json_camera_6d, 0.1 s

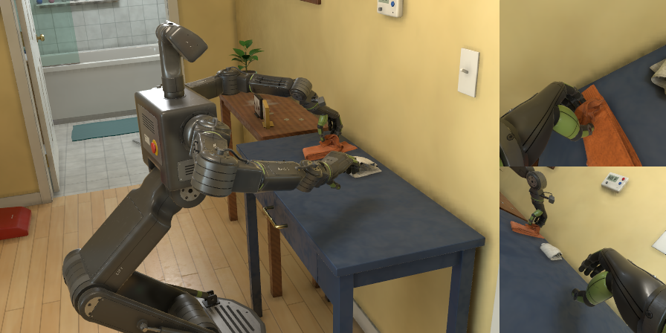R 260 32 1618, 43 50 75, 44 -84 31, 38, tips 15 20 124, 21 73 126, 4 73 125, -13 74 122, -28 76 109. L 293 -110 2079, 8 92 38, -89 24 -40, 43, tips 15 -18 124, 21 -76 125, 4 -76 125, -12 -76 122, -27 -78 109. Base. Camera 896, -5 -92 -38
{"right": {"position": [0.260, 0.032, 1.618], "rotation": [-0.788, -0.192, 0.585, 0.439, -0.842, 0.315], "gripper": 0.038, "thumb": [0.015, 0.020, 0.124], "index": [0.021, 0.073, 0.126], "middle": [0.004, 0.073, 0.125], "ring": [-0.013, 0.074, 0.122], "little": [-0.028, 0.076, 0.109]}, "left": {"position": [0.293, -0.110, 2.079], "rotation": [0.455, 0.306, -0.836, -0.887, 0.238, -0.395], "gripper": 0.043, "thumb": [0.015, -0.018, 0.124], "index": [0.021, -0.076, 0.125], "middle": [0.004, -0.076, 0.125], "ring": [-0.012, -0.076, 0.122], "little": [-0.027, -0.078, 0.109]}, "base": [0.000, 0.000, 0.000]}

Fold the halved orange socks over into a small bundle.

{"right": {"position": [0.260, 0.031, 1.618], "rotation": [-0.788, -0.191, 0.585, 0.437, -0.843, 0.314], "gripper": 0.038, "thumb": [0.015, 0.020, 0.125], "index": [0.021, 0.073, 0.126], "middle": [0.004, 0.074, 0.125], "ring": [-0.013, 0.075, 0.122], "little": [-0.028, 0.076, 0.109]}, "left": {"position": [0.270, -0.122, 2.063], "rotation": [0.455, 0.307, -0.836, -0.887, 0.236, -0.396], "gripper": 0.047, "thumb": [0.015, -0.014, 0.124], "index": [0.021, -0.079, 0.125], "middle": [0.004, -0.079, 0.125], "ring": [-0.012, -0.080, 0.122], "little": [-0.027, -0.082, 0.109]}, "base": [0.000, 0.000, 0.000]}
